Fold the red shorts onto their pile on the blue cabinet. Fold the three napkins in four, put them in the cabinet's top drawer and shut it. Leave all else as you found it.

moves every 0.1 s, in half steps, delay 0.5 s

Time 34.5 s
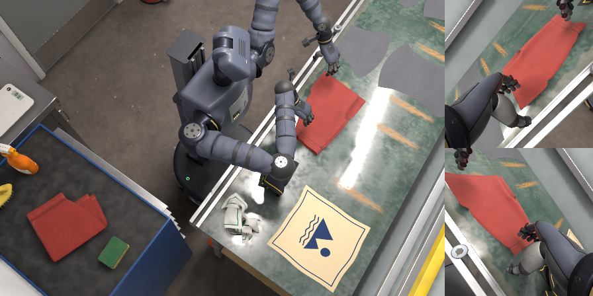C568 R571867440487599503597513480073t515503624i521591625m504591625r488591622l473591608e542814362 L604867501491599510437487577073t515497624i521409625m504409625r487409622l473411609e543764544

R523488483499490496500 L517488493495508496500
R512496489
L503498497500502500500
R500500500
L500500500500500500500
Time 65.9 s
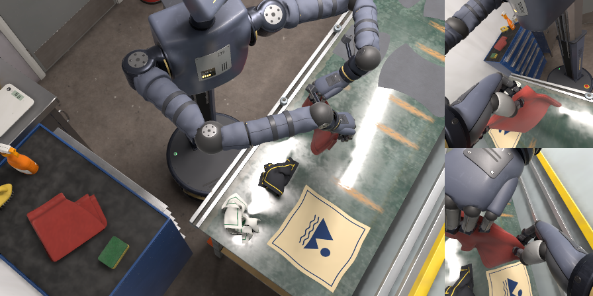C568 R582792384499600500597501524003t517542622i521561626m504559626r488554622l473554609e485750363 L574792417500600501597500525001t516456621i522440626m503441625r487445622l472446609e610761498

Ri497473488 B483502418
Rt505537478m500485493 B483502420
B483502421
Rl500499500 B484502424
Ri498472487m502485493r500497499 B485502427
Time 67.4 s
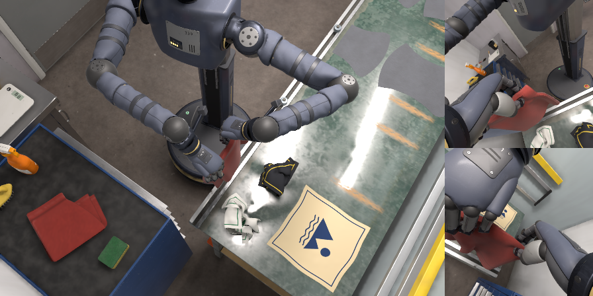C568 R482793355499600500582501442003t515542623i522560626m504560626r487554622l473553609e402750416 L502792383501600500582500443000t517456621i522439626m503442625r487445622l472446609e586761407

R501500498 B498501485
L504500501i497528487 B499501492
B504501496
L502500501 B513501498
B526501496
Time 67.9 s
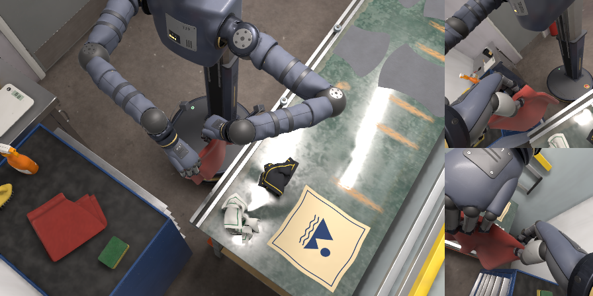C568 R466792358499600500574501432003t515542623i522560626m504560626r487554622l473553609e394750431 L489792384501600500574500432000t517456621i522439626m503442625r487446622l472446609e575761396

R494504492500500500500 B538501491
B548500488
B556499488
B561499489
B563499492
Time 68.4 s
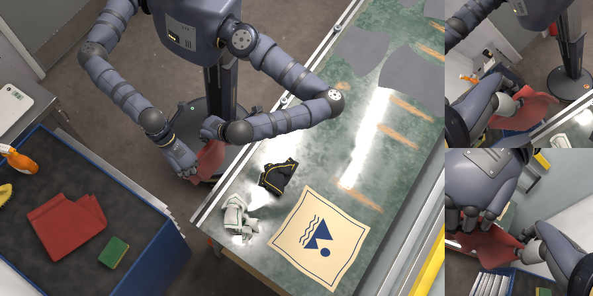C568 R465792357499600500573501432003t514542623i522560626m504560626r487554622l473553609e393750430 L488792382500600500574500432000t516456621i521439626m502442625r487446622l472446609e573761393

B561498493
B557498493
B551498496
R499498502 B542498498
B531498498
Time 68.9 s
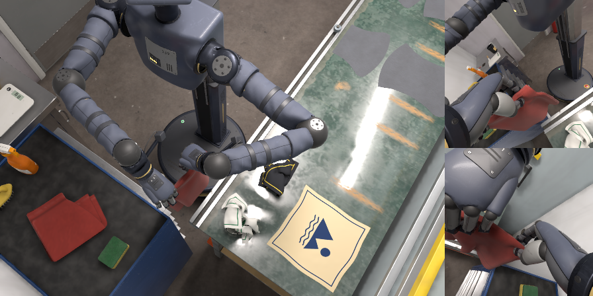C568 R448793331499600500573501432003t514542623i522560626m504560626r487554622l473553609e378750408 L471793357501600500573500432000t516456621i521439626m502442625r487446622l472446609e559761371

B518498500
hold
hold
hold
hold
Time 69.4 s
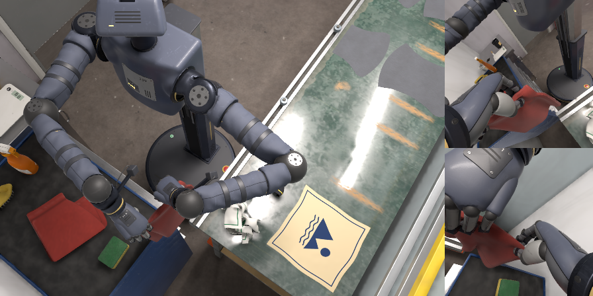C568 R431793308500600501572501431003t514542623i522560626m504560626r487554622l473553609e362750384 L455793333501600501572500431000t516456621i521439626m502442625r487446622l472446609e542761345

hold
hold
hold
hold
R502498505 B500500500
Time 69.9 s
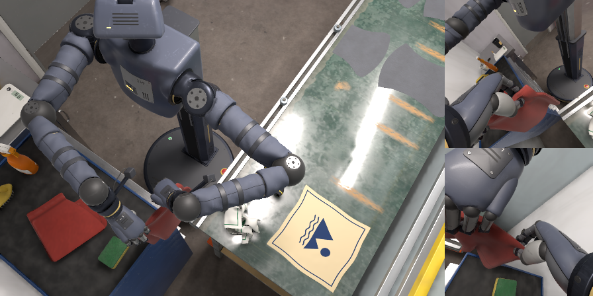C568 R431792307499600500572501431003t514542623i522560626m504560626r487554622l473553609e359750381 L454792332500600500572500431000t516456621i521439626m502442625r487446622l472446609e539761341

hold
L498500499
R497500497
hold
hold
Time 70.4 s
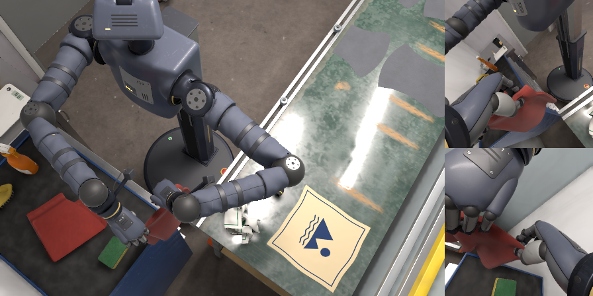C568 R430793306499600500572501431003t514542623i522560626m504560626r487554622l473553609e359750381 L454793331500600500572500431000t516456621i521439626m502442625r487446622l472446609e539761341

hold
hold
hold
hold
hold
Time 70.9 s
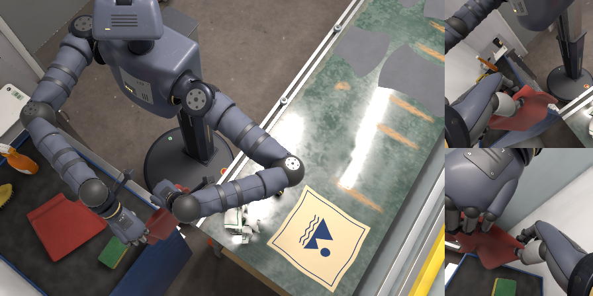C568 R430793306499600500572501431003t514542623i522560626m504560626r487554622l473553609e359750381 L454793331501600500572500431000t516456621i521439626m502442625r487446622l472446609e539761341

hold
hold
hold
hold
hold
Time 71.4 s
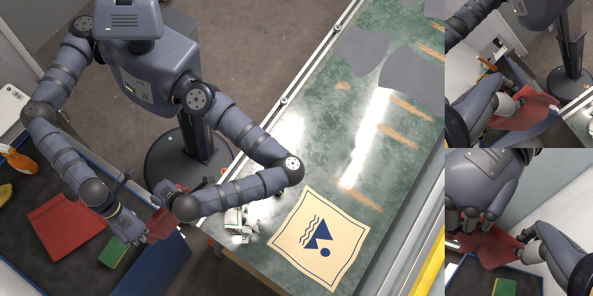C568 R430793306499600500572501431003t514542623i522560626m504560626r487554622l473553609e359750381 L454793331501600500572500431000t516456621i521439626m502442625r487446622l472446609e539761341

hold
hold
hold
hold
hold
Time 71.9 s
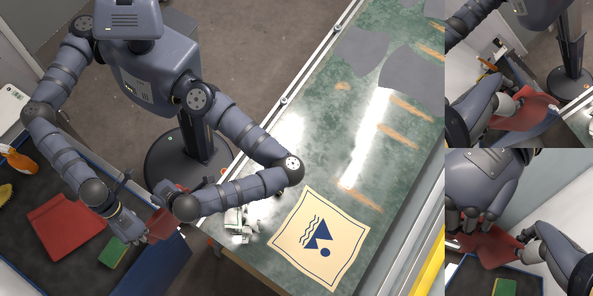C568 R430793306499600500572501431003t514542623i522560626m504560626r487554622l473553609e359750381 L454793331501600500572500431000t516456621i521439626m502442625r487446622l472446609e539761341

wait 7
R488500504 L490498505
R474500508 L476500507
R456500510500502500500 L461500509500502500500
R445502512 L449500514
R435502515500502500500 L439502517500502500500
R430502518500504500500 L435502517500504500500
R428502519e443500531 L435502517
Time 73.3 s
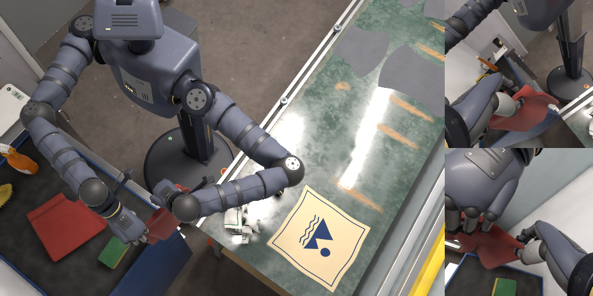C568 R430793306499600500572501431003t514542623i522560626m504560626r487554622l473553609e358750381 L453793331501600500573500431000t516456621i521439626m502442625r487446622l472446609e538761341

R428504519e447502530 L434502519499502502500
R428502519500504500500e448502533 L434500519499502502500
R428502519e449502535 L434502519500502500500
R428502517502504501500 L435502517500502500500
R428502517 L434502519499504502500
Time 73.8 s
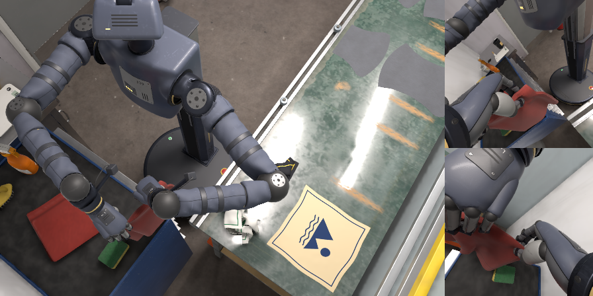C568 R416793310499600500571500430003t514542623i522560626m504560626r487554622l473553609e346752386 L439793335501600501571500429000t516456621i521439626m502442625r487446622l472446609e527769331

R428504519500504500500 L434502519
R428502519 L434500519500502500500
R426502516500504500500 L434502519500502500500
R426502516 L434502519e434500487
R426502516 L436502518499504502500
